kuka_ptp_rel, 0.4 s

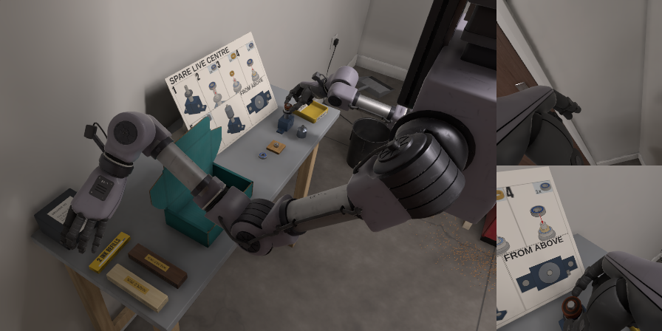R joints -8 27 107 14 -51 77, 504 -393 94, 43 48 -77, 64 -76 -11, 18, tips 15 23 124, 22 69 126, 5 43 74, -11 40 66, -27 38 60. L joints 37 5 83 -36 -106 89, 583 423 252, 29 5 -96, 19 -98 0, 96, tips 15 12 123, 26 -105 124, 5 -106 125, -16 -106 122, -40 -102 103. Torso joints 724. Base. Camera 48 726 945, 34 -63 -69, -85 -52 5

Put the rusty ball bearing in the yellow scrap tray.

R: PTP_REL {A1 -0.02, A2 0.49, A3 0.77, A4 0.20, A5 -0.69, A6 0.43}
R: GRIP(0.0)
R: SET_thumb({thumb_x 0.8, thumb_y 3.0, thumb_z -0.6})
R: SET_index({index_x 0.1, index_y -5.8, index_z -1.4})
R: SET_little({little_x 0.0, little_y 0.0, little_z -1.1})
